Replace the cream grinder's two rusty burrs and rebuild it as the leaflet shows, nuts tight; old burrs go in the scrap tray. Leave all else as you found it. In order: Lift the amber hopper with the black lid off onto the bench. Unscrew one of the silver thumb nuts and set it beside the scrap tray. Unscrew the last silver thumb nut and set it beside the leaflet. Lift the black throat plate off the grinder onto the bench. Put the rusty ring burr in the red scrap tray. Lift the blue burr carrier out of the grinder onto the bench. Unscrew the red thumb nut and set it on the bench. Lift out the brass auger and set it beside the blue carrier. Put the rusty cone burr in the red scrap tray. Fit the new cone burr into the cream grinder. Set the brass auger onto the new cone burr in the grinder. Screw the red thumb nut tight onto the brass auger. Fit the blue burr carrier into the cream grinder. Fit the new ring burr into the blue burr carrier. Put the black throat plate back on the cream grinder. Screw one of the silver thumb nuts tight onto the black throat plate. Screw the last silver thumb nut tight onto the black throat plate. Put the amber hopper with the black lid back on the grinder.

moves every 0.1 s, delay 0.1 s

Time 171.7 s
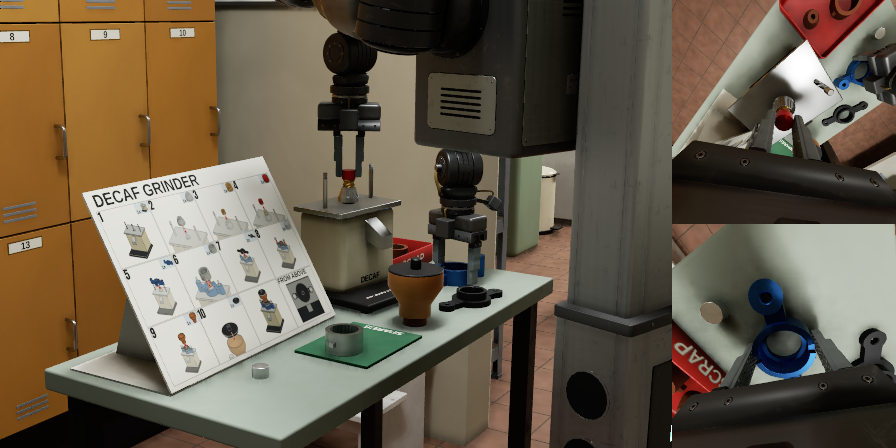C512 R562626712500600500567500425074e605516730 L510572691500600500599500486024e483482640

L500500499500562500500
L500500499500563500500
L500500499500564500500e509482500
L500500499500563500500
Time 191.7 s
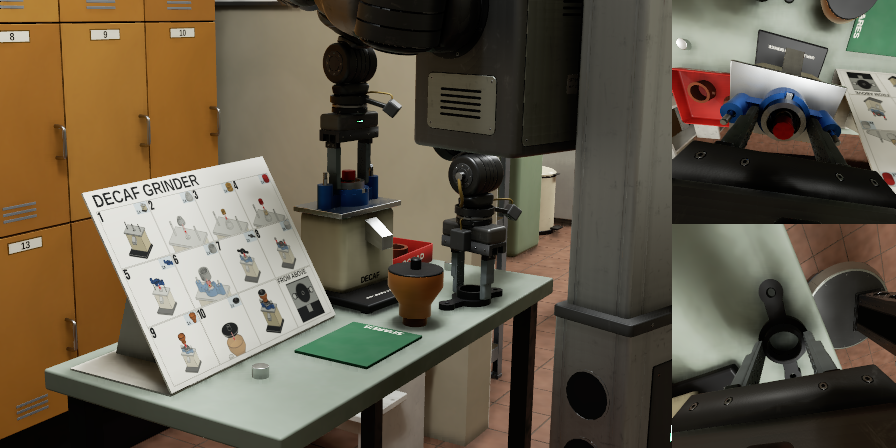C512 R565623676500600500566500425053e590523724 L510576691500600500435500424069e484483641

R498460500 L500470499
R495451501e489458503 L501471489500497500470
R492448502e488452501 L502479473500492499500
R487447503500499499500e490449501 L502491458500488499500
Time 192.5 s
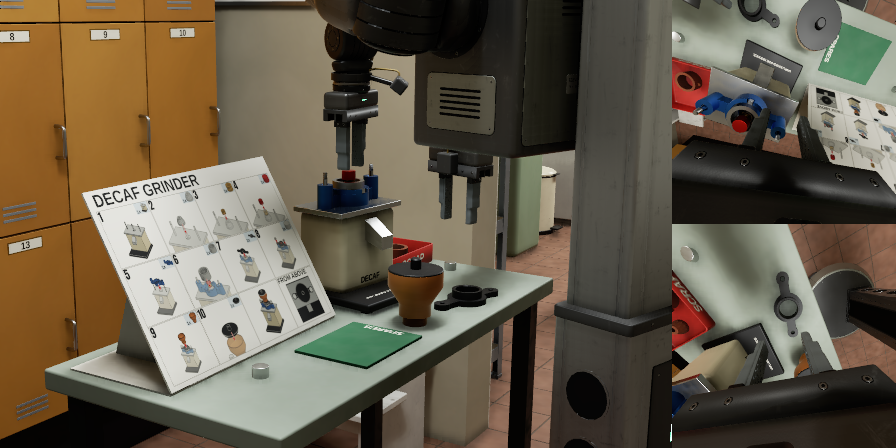C512 R558589678500600500568500426047e585493725 L511566672500600501451501413039e470475631

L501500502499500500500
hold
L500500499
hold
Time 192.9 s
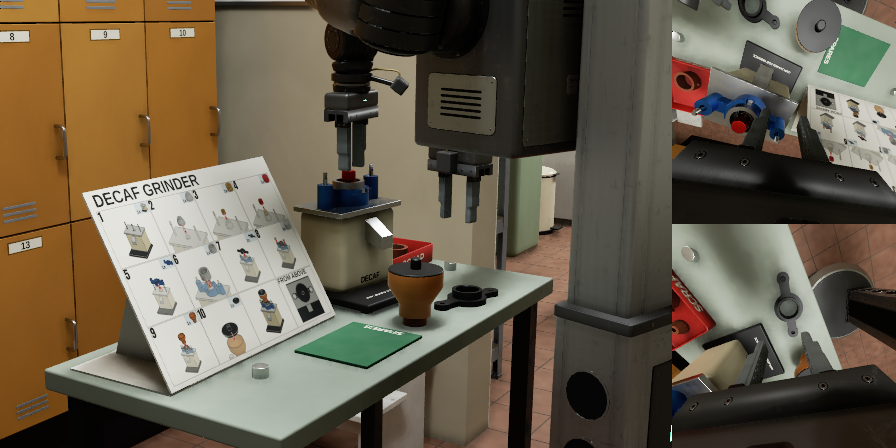C512 R558590678500600500568500426047e585493725 L511566672500600500451500413039e471475631

hold
hold
R502508500500500500526 L498505493500498500500
R503519500 L494510484500495500500
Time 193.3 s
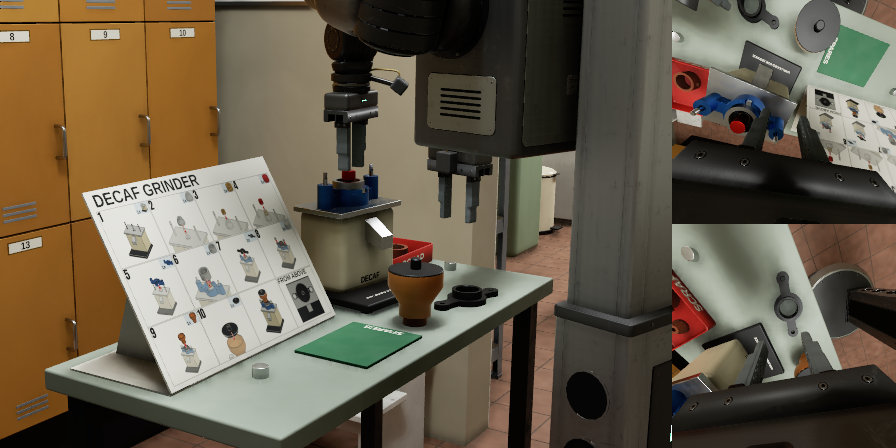C512 R558590678500600500568500426047e585494725 L511566671500600500451500413039e470475631

R505533500500501500500 L489517471500491500500
R507544500 L485523462500488500500
R509550500500501500500 L484527456500486500500
R509549500500501500500e509541499 L484528456500486500500
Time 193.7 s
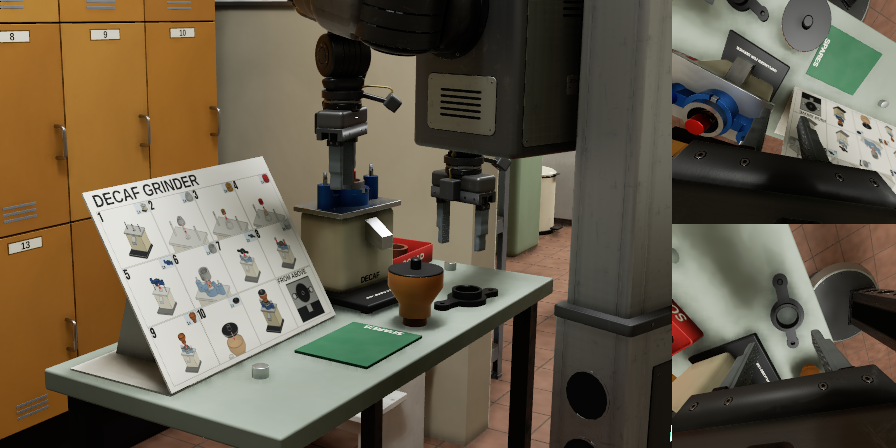C512 R561606678500600500567500426073e587509725 L505575658500600501465501406039e460482624

R508540500 L484528455499486500500
R505527500 L484527455499486500500
R502513500 L484527455500486500500e478521476
L483528454500485500500e476522472
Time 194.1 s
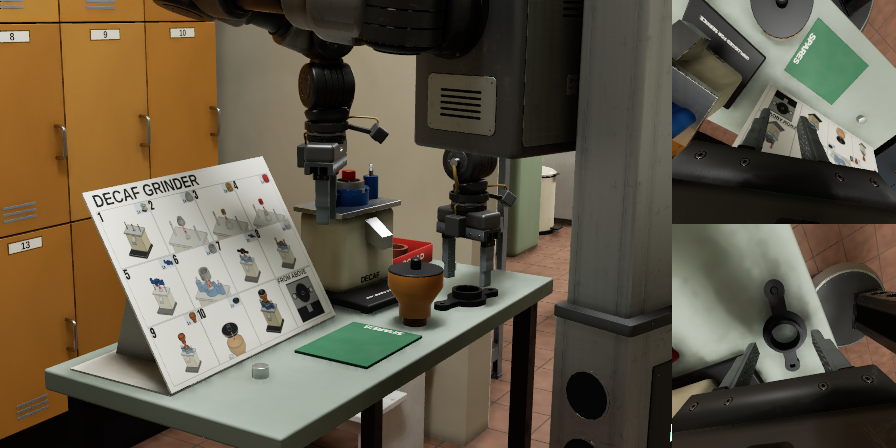C512 R563619678500600500566500425073e589519725 L499586640500600500484500401039e450491615

L483528455500485500500e478524471
L484527455499486500500e478525469
L484528455499486500500e479525466
L484528455500486500500
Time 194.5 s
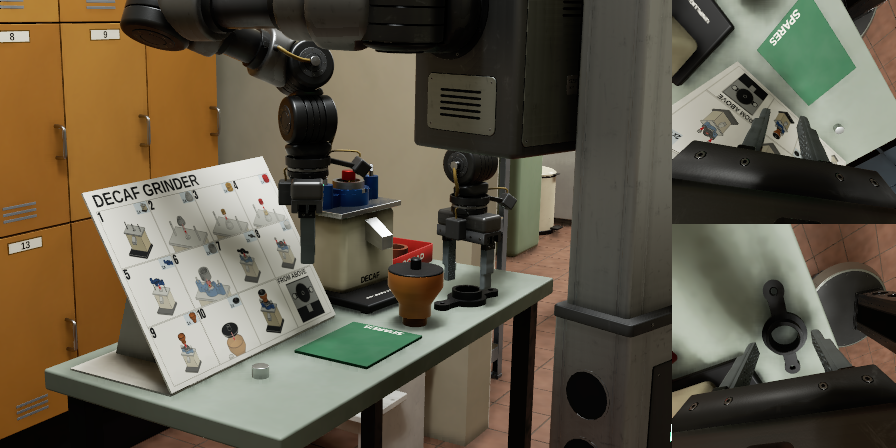C512 R563619678500600500566500425073e589519725 L492597622500600500505500400039e441501602

L484527455500486500500
L484527455500486500500
L483528455500486500500
L484528456500486500500
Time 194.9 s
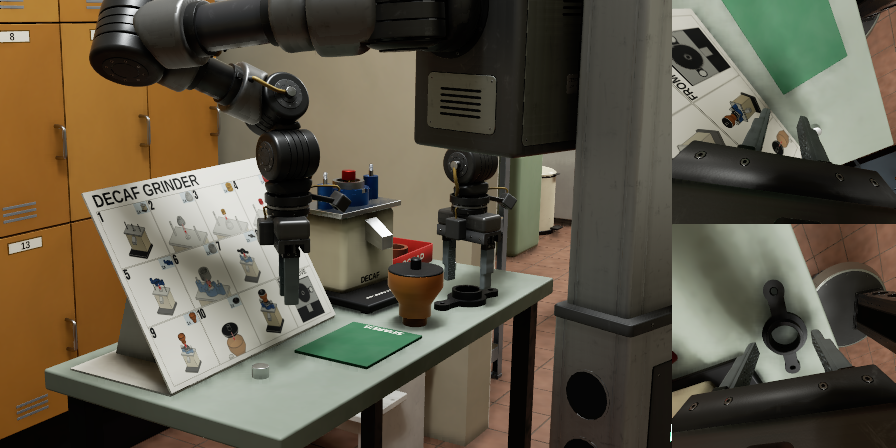C512 R563619678500600500566500425073e589519725 L485608604500600500524500403039e434512583

L484527456500486500500
L484526458500487500500
L487520466500489500500
L491514475500492500500
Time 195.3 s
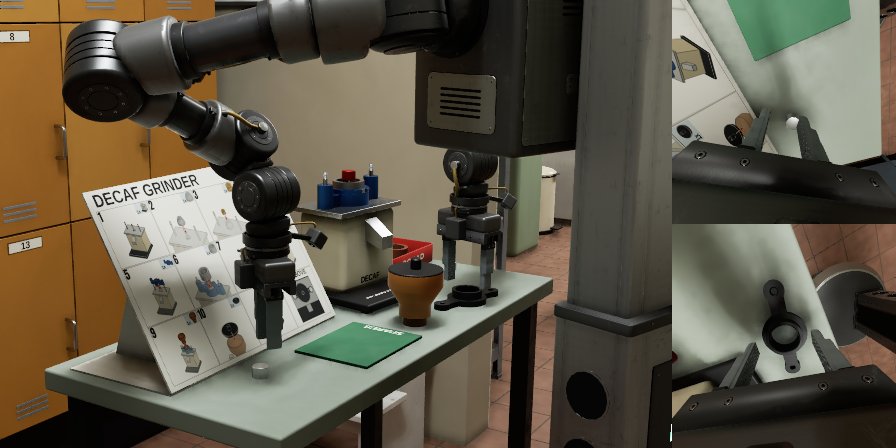C512 R563619678500600500566500425073e589519725 L479619588500600500541500409039e431519560

L496507488
L498503496
hold
hold
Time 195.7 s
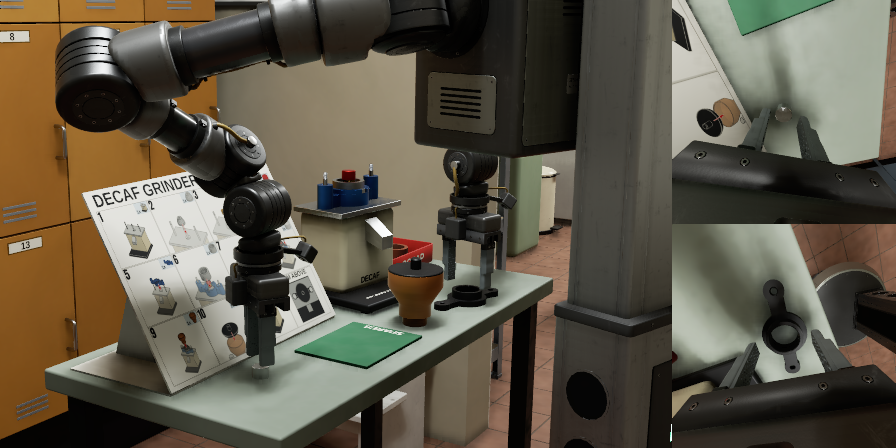C512 R563619678500600500566500425073e589519725 L477621584500600500544500410039e432520554

hold
R500502499500501500500 L501502500
R500505499 L501505501
R500509500 L501509501
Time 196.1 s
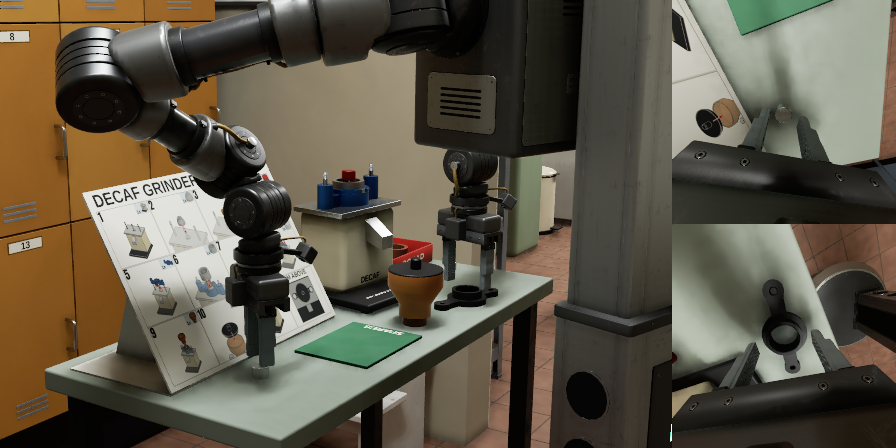C512 R563620678500600500566500425073e589519724 L478622584500600500544500410039e432521555

R500511500 L500512501
R501510499 L500511500
R500507499 L500508500
R500504500
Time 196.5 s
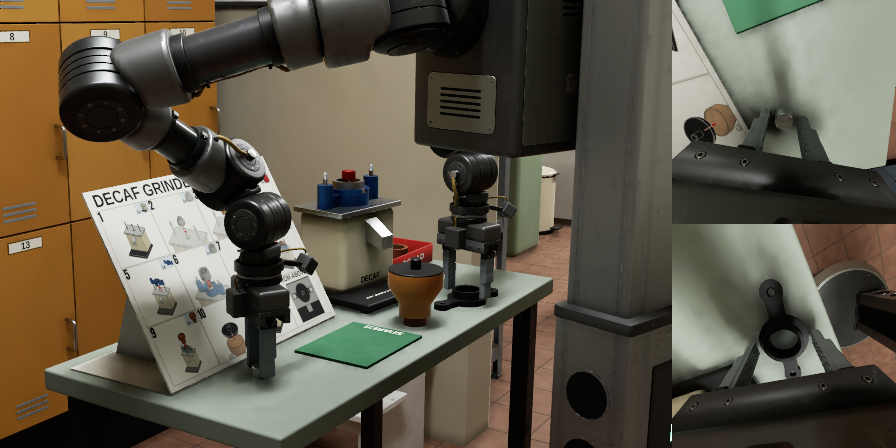C512 R563624678500600500566500425073e590523724 L478626584500600500544500410039e432523555

L500501501
hold
R500500500500500500474 L501500500500500501479
hold
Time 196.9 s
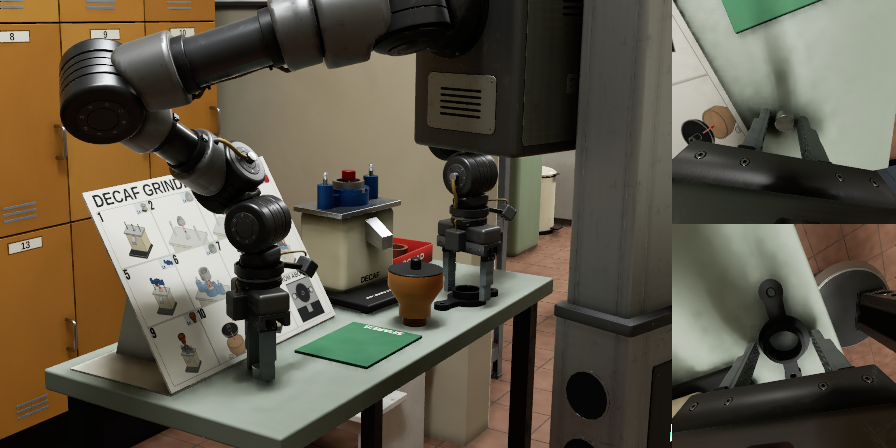C512 R563624678500600500566500425071e590523724 L478626585500600500544500410038e433524555

hold
hold
hold
L500500500500500500491
R500500500500500500492
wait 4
R500491500
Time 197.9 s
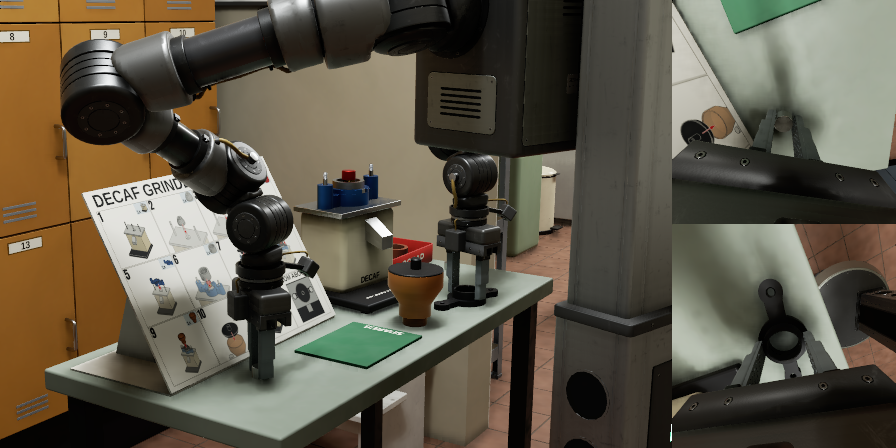C512 R563624678500600500566500425053e590523724 L478626585500600500544500410024e433524555

R500481500
R499468500
R498458500e492465504
R494450501e491455505
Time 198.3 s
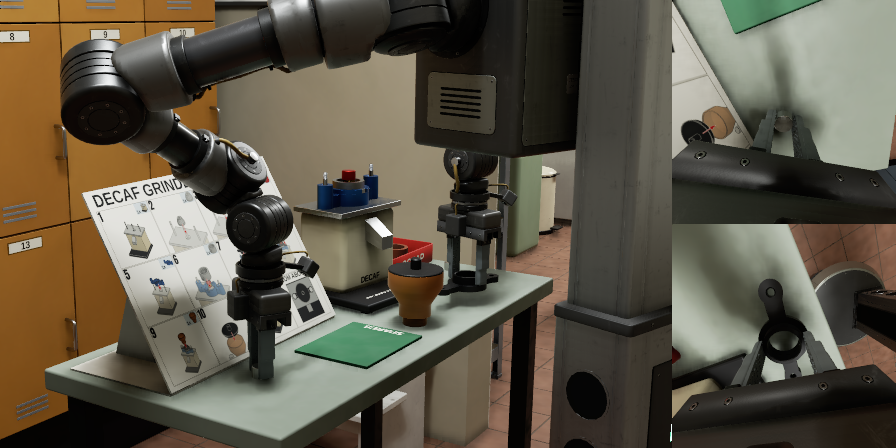C512 R563613678500600500566500424053e589514725 L478626585500600500544500410024e433524555

R490447502500499500500e492452503
R486448503e492452500
R482449504500498500500e493452497
R478451505500498499500
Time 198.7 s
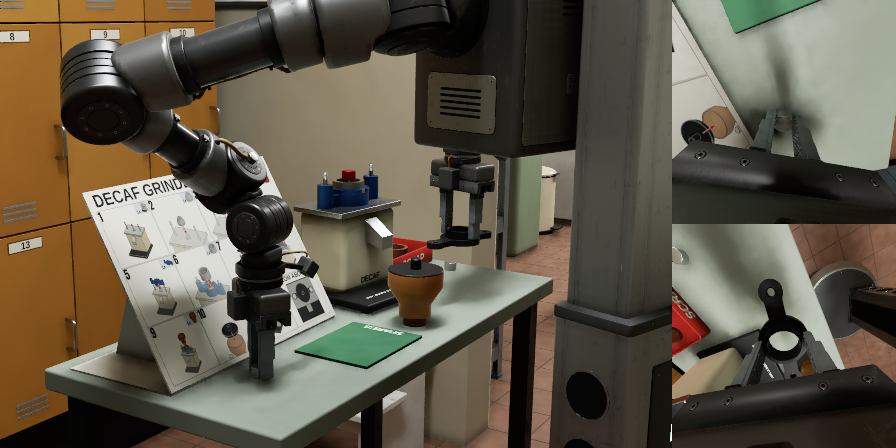C512 R558592679499600500567500425053e585495726 L478626585500600500544500410024e433524555

R474452507500498499500
R469456508500497500500
R465460508500497500500
R461464509500497500500
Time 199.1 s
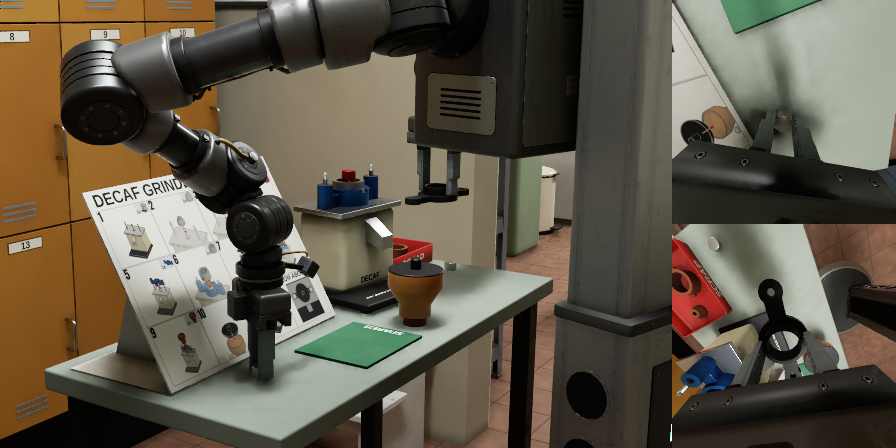C512 R546574682500600500569500428053e583479723 L478626585500600500544500410024e433524555

R458467510500497500500
R455472511500496501500e483479484
R453477511500496501500e479483482
R452484512500496500500e475491481
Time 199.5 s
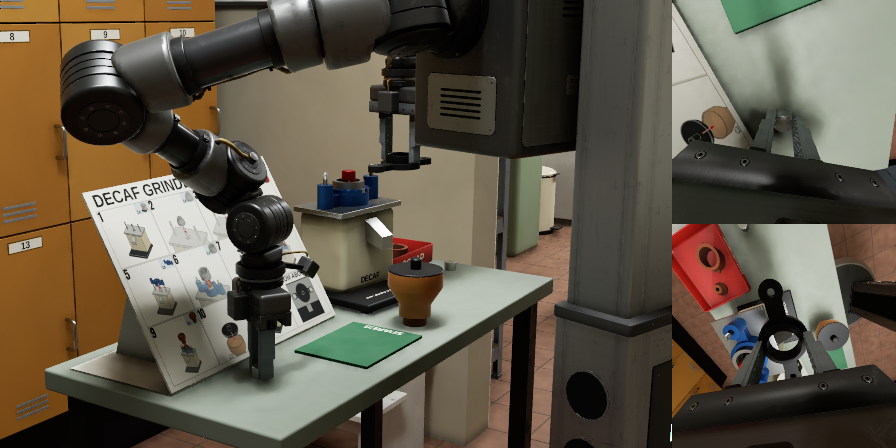C512 R530563686500600500573500431053e579472718 L478626585500600500544500410024e433524555

R454490511500496500500e473496480
R461498510e476501483
R470505508501498501500e481504487
R483510505
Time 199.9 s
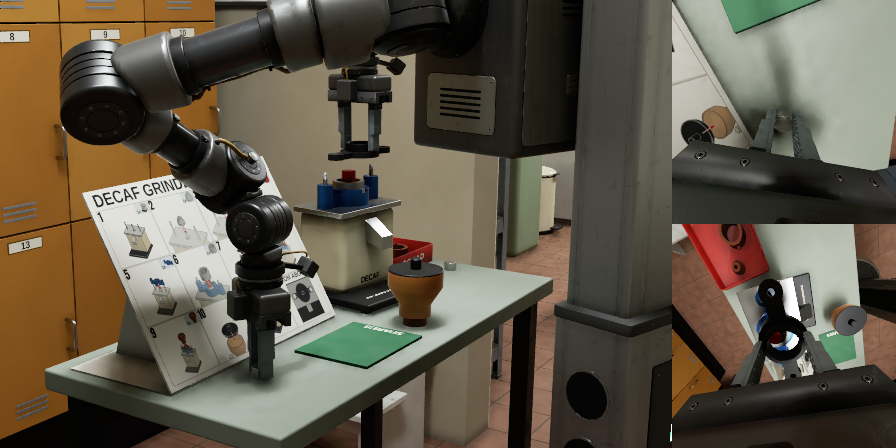C512 R512561691501600499576499435053e567470710 L478626585500600500544500410024e433524555

R492512502
R498508501
hold
hold
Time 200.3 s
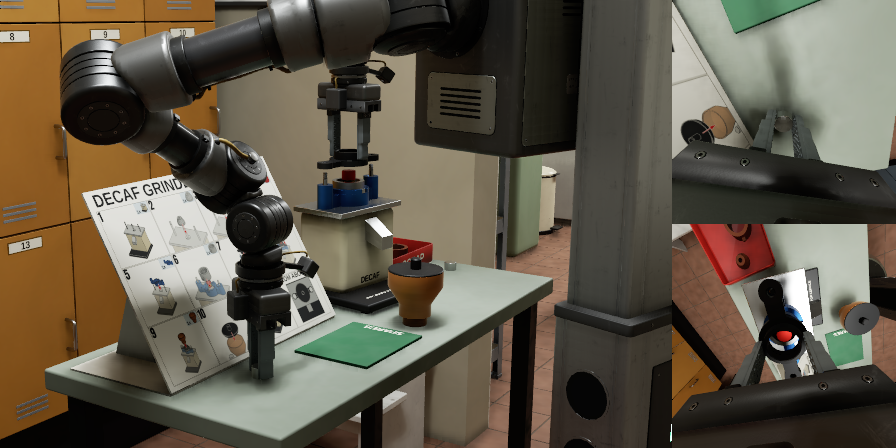C512 R510564692500600500576500435053e565473709 L478626585500600500544500410024e433524555

R500500499
hold
R500501500
R501502500500499500500
R501503500
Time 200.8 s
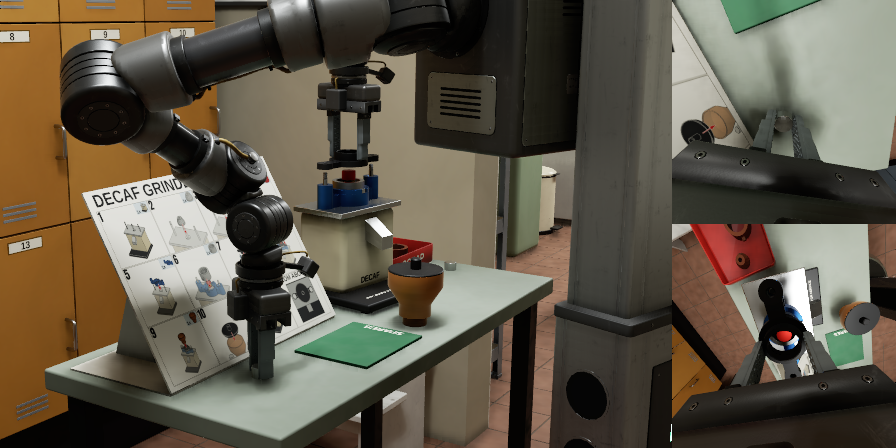C512 R510564691500600500576500435053e565473709 L478626585500600500544500410024e433524555

R501504499
R500505500
R500505500
R500505500
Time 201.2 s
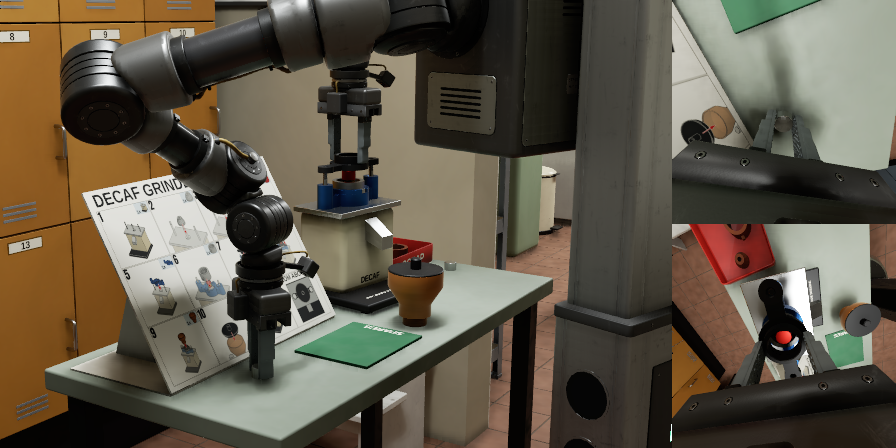C512 R510566691500600500577500436053e564475709 L478626585500600500544500410024e433524555

R500505500
R500505500
R500505500
R501505500
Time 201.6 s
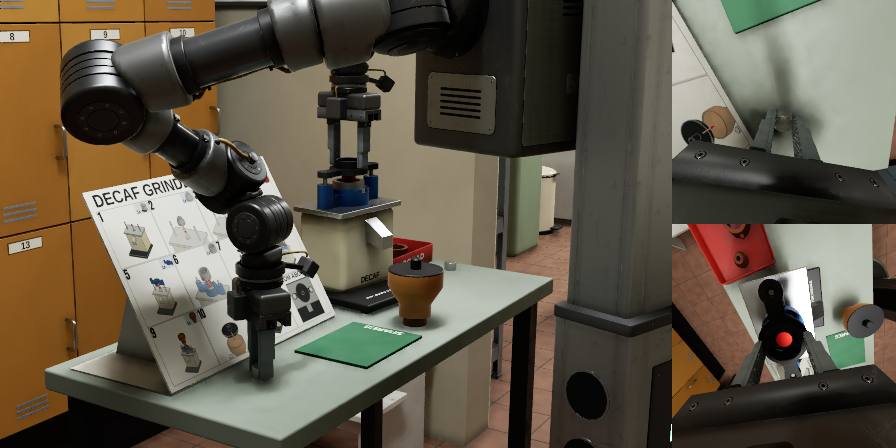C512 R510568691500600500577500436053e564476709 L478626585500600500544500410024e433524555

R501505500
R500505500
R500506500
hold
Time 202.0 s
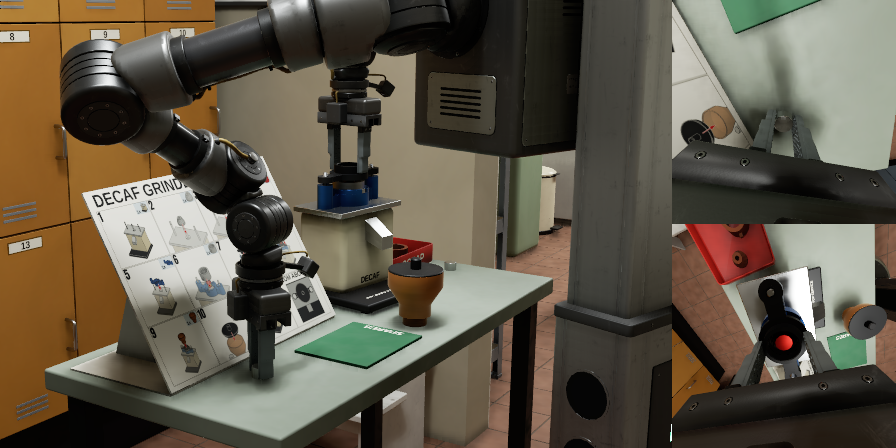C512 R510571691500600500577500436053e564478709 L478626585500600500544500410024e433524555

R500502499
hold
hold
R500500500
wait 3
R500500500500500500520 L500491501
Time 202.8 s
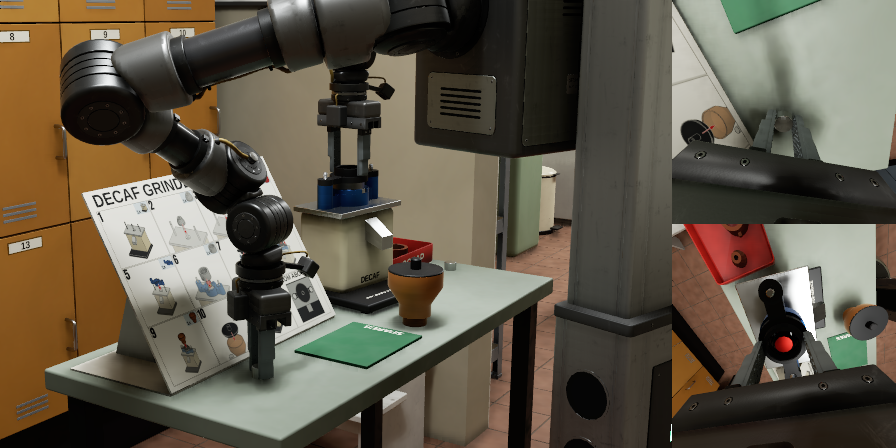C512 R510571691500600500577500436053e564478710 L478626585500600500544500410024e433524555

L500481503500499500500
L503470515500495500500
L506464527499491500500
L509461538499488500500
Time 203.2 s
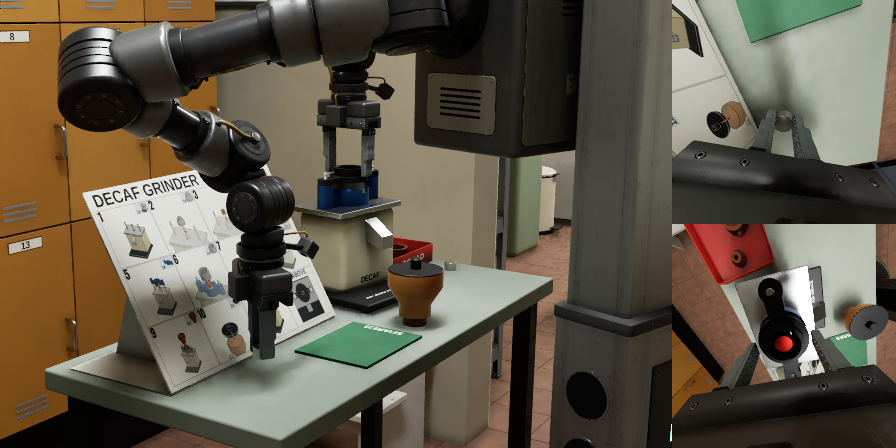C512 R510571691500600500577500436073e563478709 L479618588500600501548501412024e432520558

R501499502 L509462542499487500500e501469556
R501491501 L510463544499487500500e505466556
R502482500500499500466 L510464544500486500500e509467550
R509475506500490500500 L510465545500486500500e512468545
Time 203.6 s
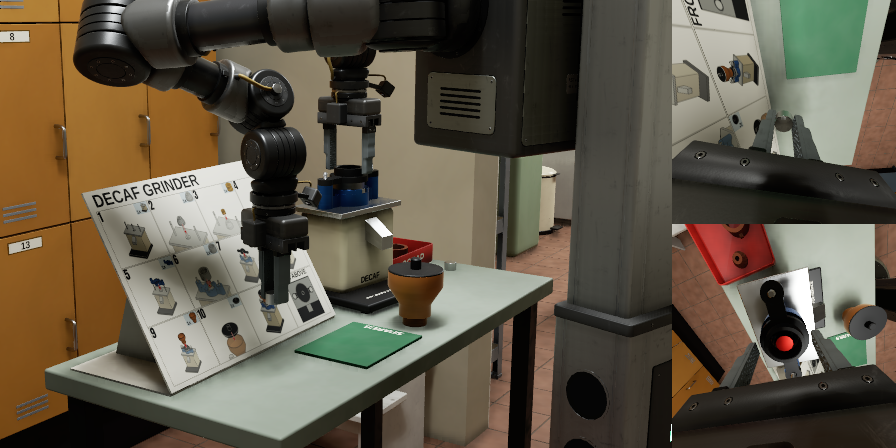C512 R510568692500600500577500436073e564476709 L483600607500600500565500424024e433505584

R520475515500480500500 L510466545500485500500e514467541
R532480527500467500500 L511466547500485500500
R541489535500458500500 L511467548500485500500
R545497539499452500500 L511467549500485499500
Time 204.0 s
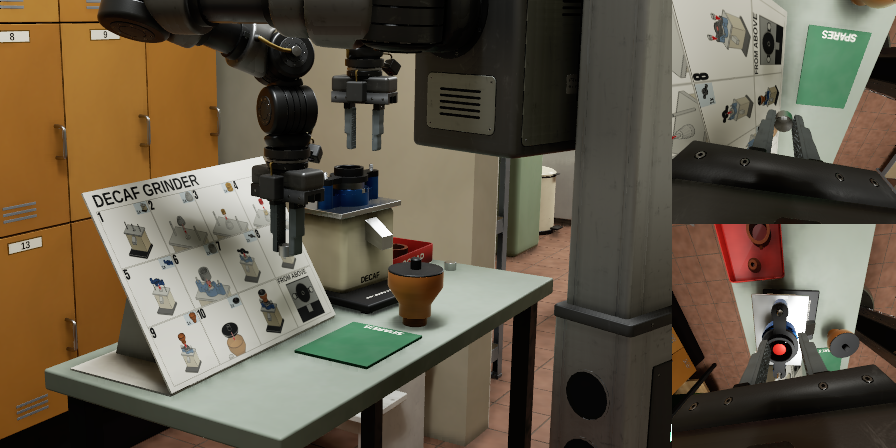C512 R521560701500600500596500472039e577467716 L487587626500600500579500439024e440492599

R545505538500451500500 L511469548500485499500
R543513536500452500500e541497518 L511470548500485500500e523468530
R542519534500454500500e537501516 L510471548500485500500e527464529
R541525533500457500500e534509516 L510471550501485500500e528469527
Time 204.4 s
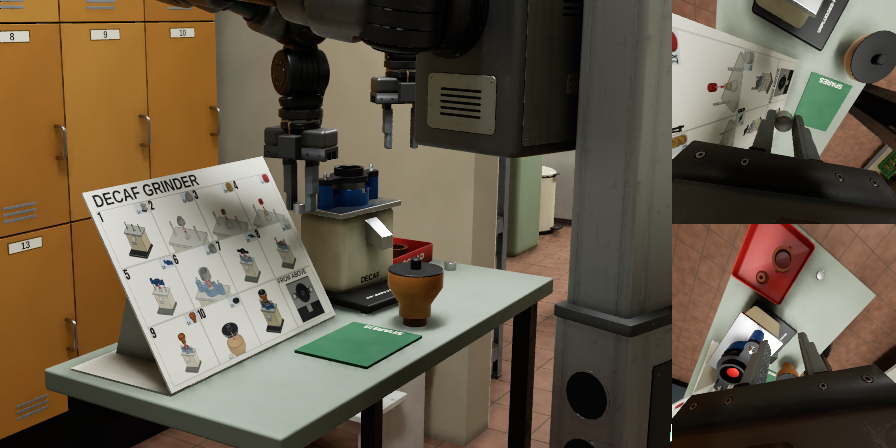C512 R539564715500600500593500537039e593466723 L491575645500600499590500457024e449480611

R539532532500459500500e533523518 L511472551501485500500
R535539529500463500500e529531517 L511474552500484500500
R530543526500467500500e525537515 L511477550500484500500
R525548522501472500500e518540512 L509482547500485500500
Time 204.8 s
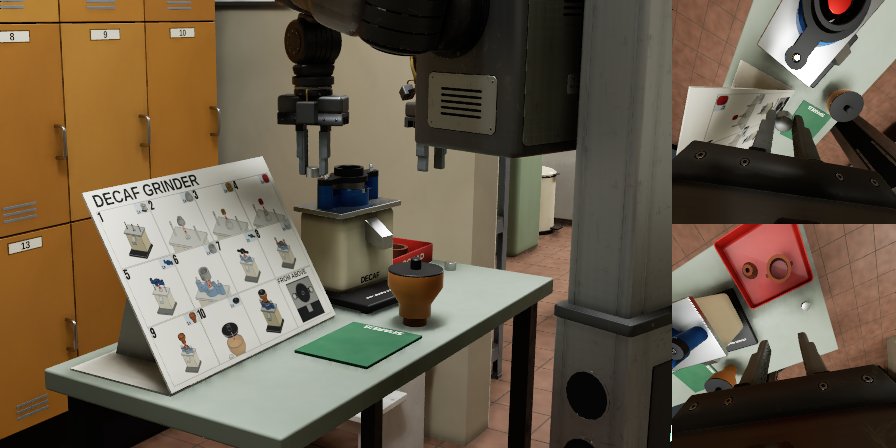C512 R553579727500600499562501579039e606477730 L496564666500600499598500478024e460473622

R521551518501476500500e516544510 L509489541501487500500e531489524
R517553514501482500500e510543507 L507498535501489500500e528494521
R514555510500486500500 L506506529501491500500
R509556507500490500500e501545501 L504512518501494500500e511507510
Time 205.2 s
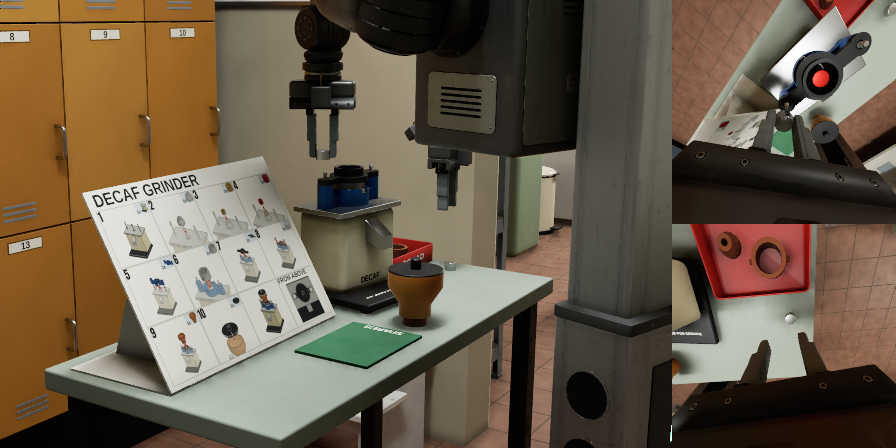C512 R561601733500600500538500592039e610494733 L499562681501600500600499494024e471471630

R505555505500493500500 L501514508e506510508
R503546503501496501500 L499509502
R501533501e499527497 L500504500500500500500
R500516499e501517498
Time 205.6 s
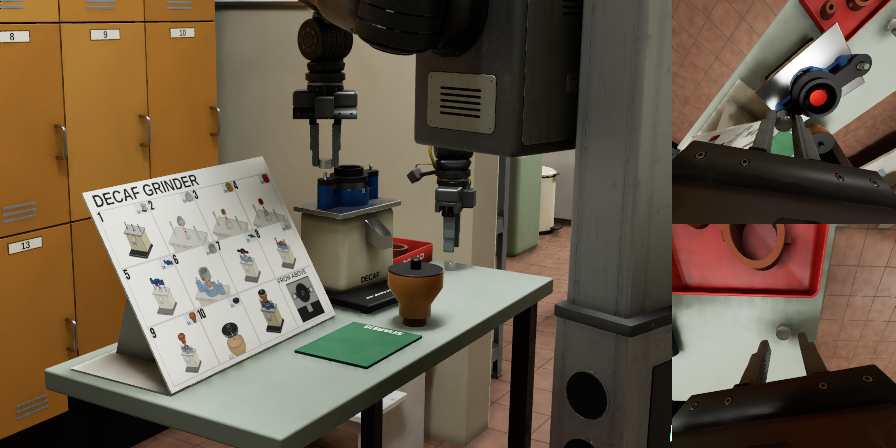C512 R563619735500600500531500595039e609509732 L500566683500600500600500497024e472474632

R500505499
hold
hold
hold
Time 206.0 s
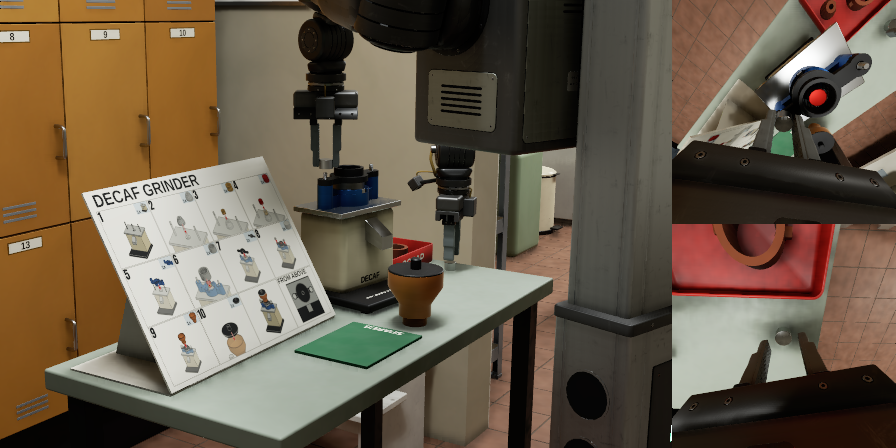C512 R563621735500600500532500595039e609511732 L500566683500600500600500497024e473474632

hold
L500500499
L500500497
L500500495
L499501494
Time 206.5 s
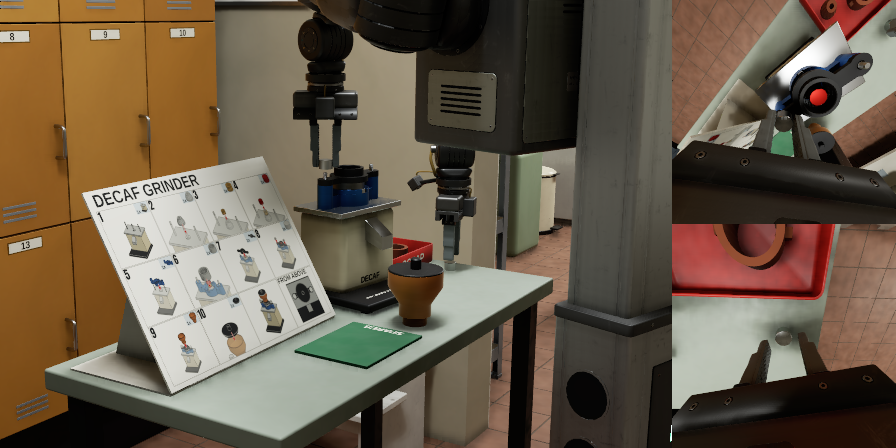C512 R563621735500600500532500595039e609511732 L500566683500600500600500497024e472474632

L499501494
L500501494
L500500494
L500500496
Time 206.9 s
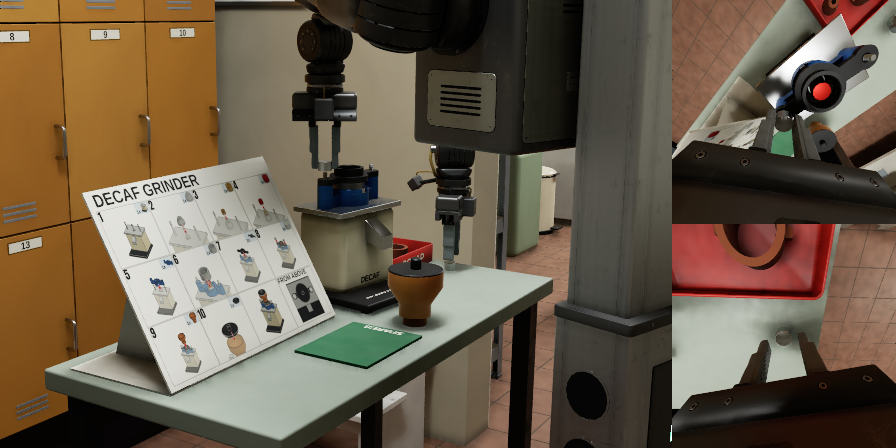C512 R563621735500600500532500595039e609511732 L499567680500600500600500497024e470474631

hold
L500502500
L500504500
L500505500
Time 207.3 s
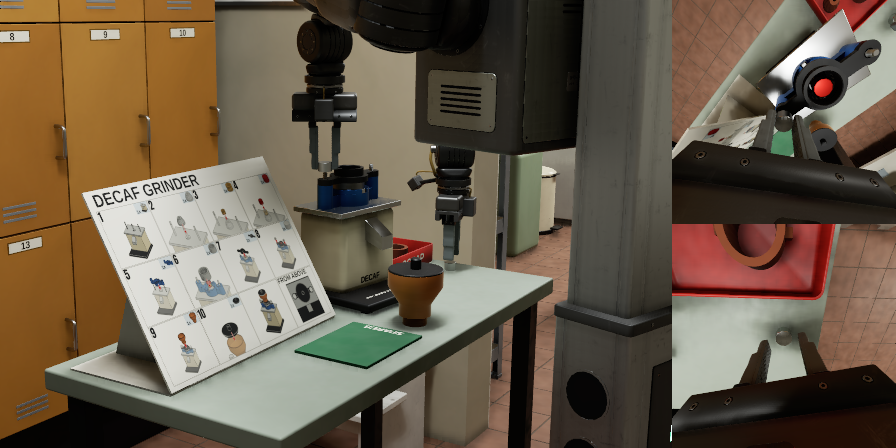C512 R563621735500600500532500595039e609511732 L499567679500600500600500497024e470474631

L500504500
L500504500
L500504499
L500503499
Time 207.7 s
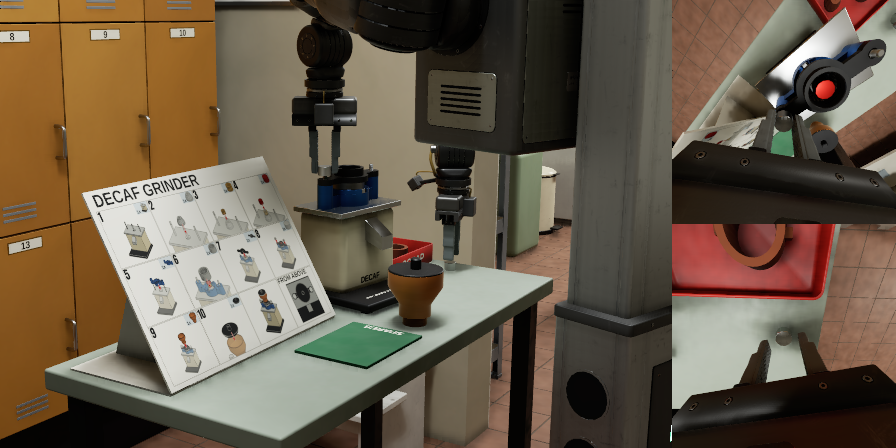C512 R563621735500600500532500595039e609511732 L499569679500600500600500497024e470476631

hold
hold
R499502500 L500501499500525500500
R499505500 L500501499500550500500
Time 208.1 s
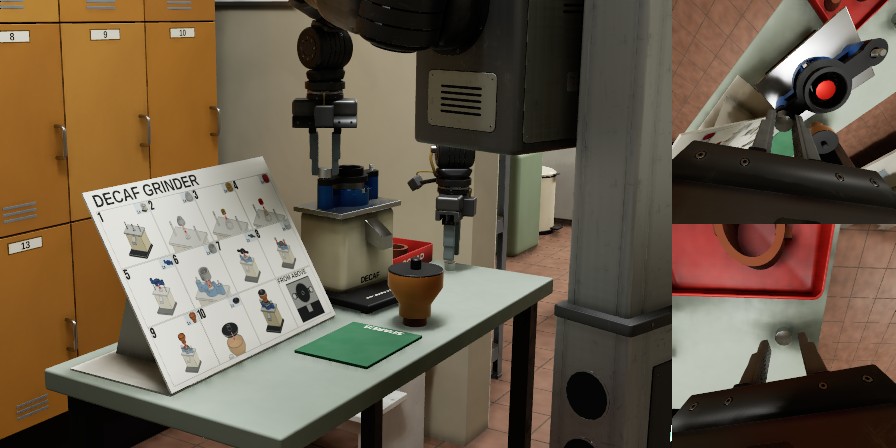C512 R563621735500600500532500595039e609511732 L500570679500600500600500494024e470476631

R499510499 L500501499500563501500e510484501
R500513499 L500501499500565501500
R500511500 L500501499500565501500
R500507501500500500478 L500501499500564501500
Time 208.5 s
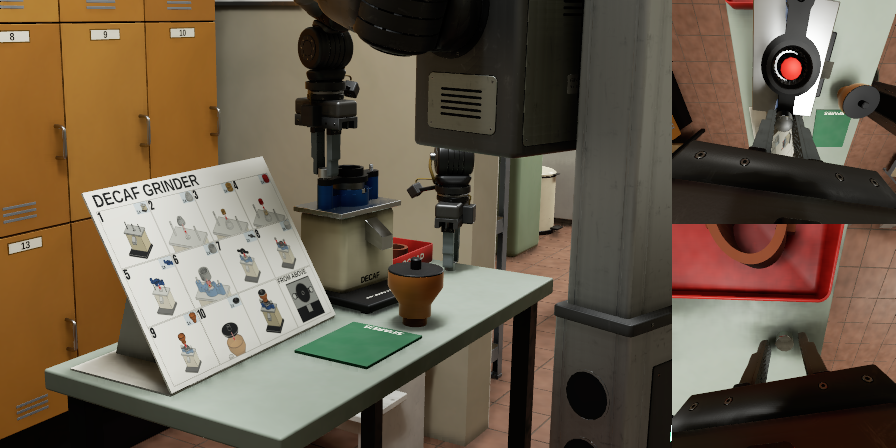C512 R562625735500600500532500595039e608514731 L500570679500600500552500414024e473470631

L499501499500564501500e512485502
L499501499500565500500
L499501499500565500500e508490501
L499501499500564500500e503496500
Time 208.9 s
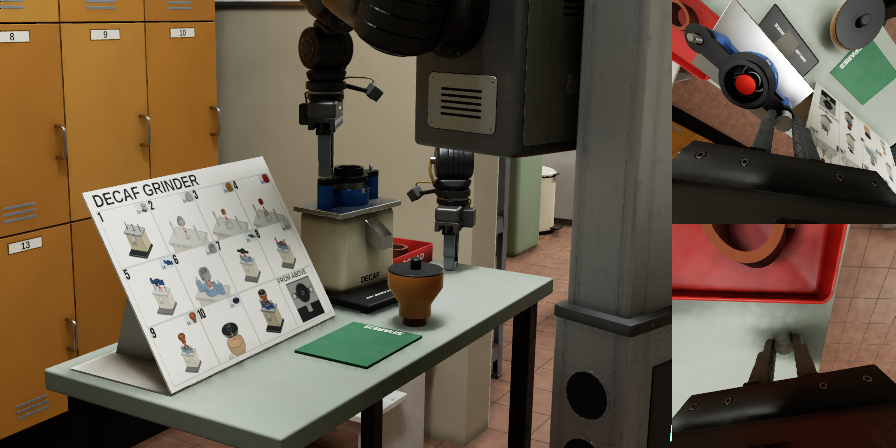C512 R563626735500600500532500595024e608515731 L500570679500600500465500406024e477464632

R499500500 L499501499501564500500e500499500
R499500500500500500490 L499501500501565500500e498501499
L499501500500564500500
L499501500500564500500e498501499
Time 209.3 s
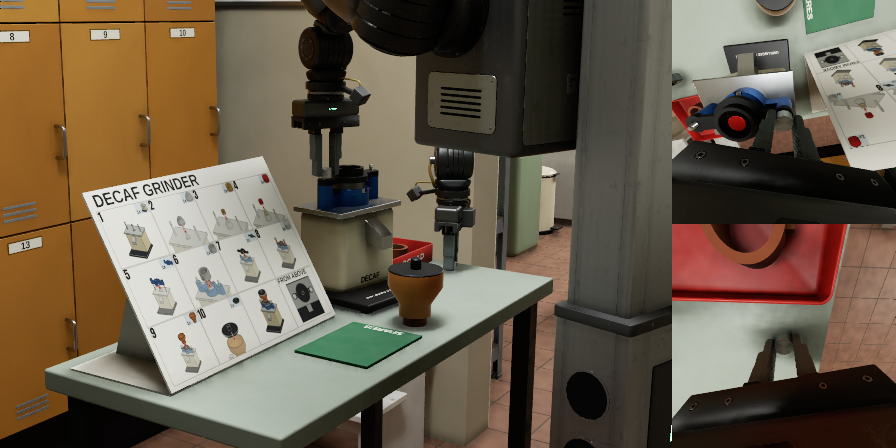C512 R562626735500600500532500595024e608515731 L500570679500600500405500468024e478464632

L499501500501565500500e496503499
L499501500500565500500e497502499
L499501500500565500500e499501500
L499501501500564500500e499501500
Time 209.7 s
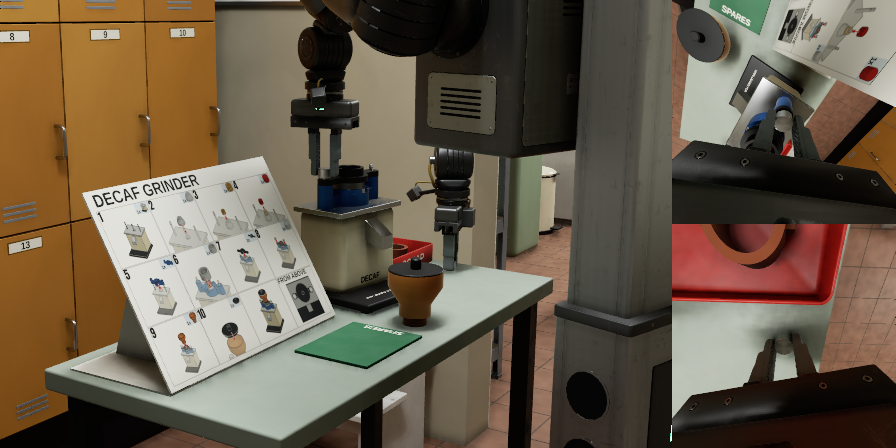C512 R562626735500600500532500595024e608515731 L499570679500600500416500554024e477464632

L499501501500564500500e499501500
L500501501500564500500e500501500
L500501501500564500500e501500500
L500501501500560500510e499502500
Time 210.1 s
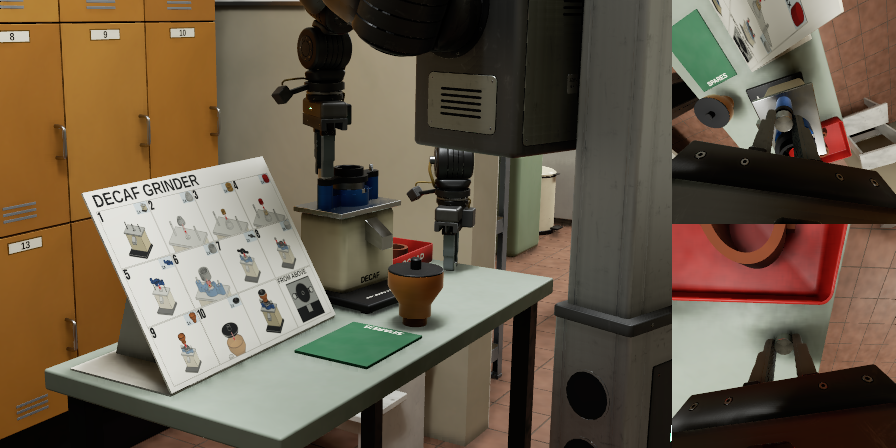C512 R562626735500600500532500595024e608515731 L499570679500600500489500599024e477464632

L500501500500540500507
L500501500500517500500
hold
L500499500500496500500
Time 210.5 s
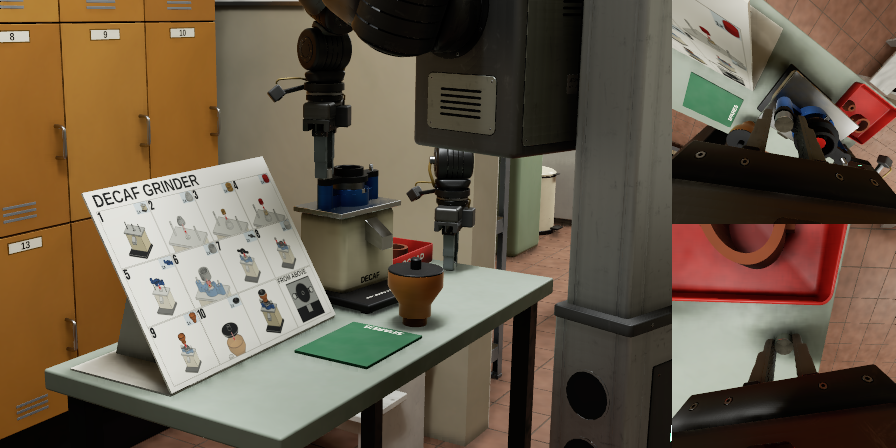C512 R562626735500600500532500595024e608515731 L499570679500600500525500597031e477464632

L500499500500475500500
L500500500500452500500
L500500500500439500500
L500500500500436500500
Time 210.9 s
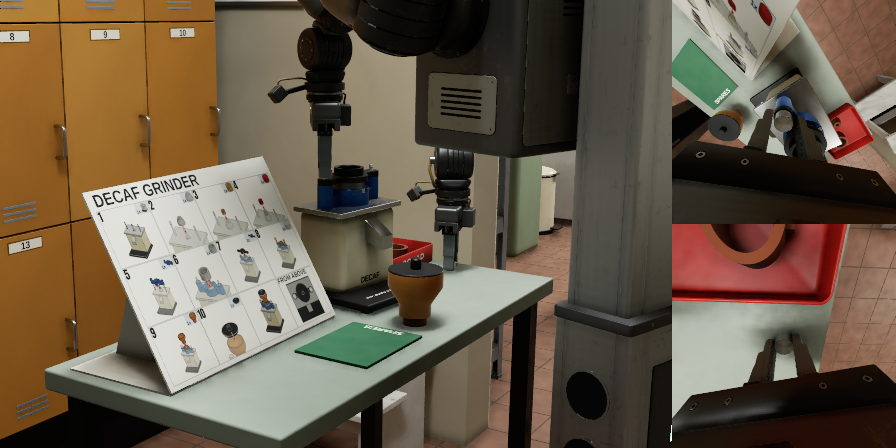C512 R562626735500600500532500595024e608515731 L499570679500600500471500596031e474468631

L500500500500436500500
L501500500500435500500
L500500500500435500500
L500500500500435500500
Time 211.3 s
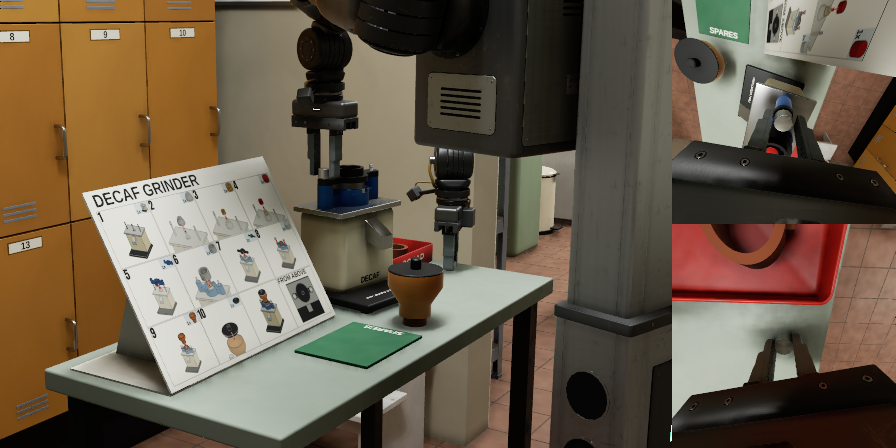C512 R562626735500600500532500595024e608515731 L499570679500600500407500538031e470475631

L500500500500436500500
L500500500500436500500e497508500
L500500500500436500500e500500500
L501500500500436500500e501497500
